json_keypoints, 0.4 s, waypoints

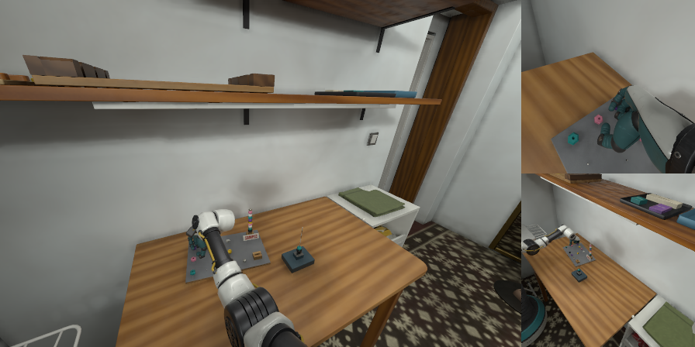R 694 -86 40, -8 25 -97, 95 31 0, 15, tips 17 26 106, 17 68 108, 6 43 74, -10 40 66, -22 39 59. Base. Camera 106 -46 628, 80 -44 -40, -47 -88 3
{"arm": {"points": [703.2, -115.4, 155.8, 677.1, -91.4, 39.8, 710.2, -80.5, 39.9], "thumb": [17.4, 25.7, 106.2], "index": [17.4, 67.8, 107.7], "middle": [6.1, 43.4, 73.9], "ring": [-10.1, 40.3, 66.0], "little": [-21.7, 39.1, 59.2]}, "base": [0.0, 0.0, 0.000]}

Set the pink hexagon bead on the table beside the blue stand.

{"arm": {"points": [699.8, -103.2, 121.8, 673.8, -79.2, 5.8, 707.2, -68.2, 5.9], "thumb": [17.6, 25.6, 106.3], "index": [17.2, 67.8, 107.7], "middle": [6.3, 43.3, 74.2], "ring": [-10.2, 40.3, 65.8], "little": [-21.5, 39.1, 59.2]}, "base": [0.0, 0.1, 0.000]}
